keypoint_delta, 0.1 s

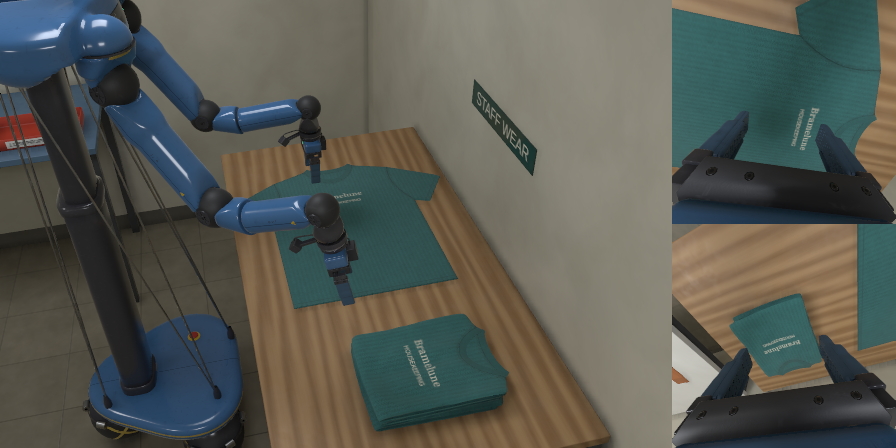R -12 1086 1165, 21 98 1, -4 0 100, 94. L -116 1195 1816, 0 100 0, -21 0 98, 94. Base. Camera 1389, -2 61 79, 100 3 0

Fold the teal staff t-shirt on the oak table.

R500500501499501532502501468 L499500501507501469494501531 B500500500
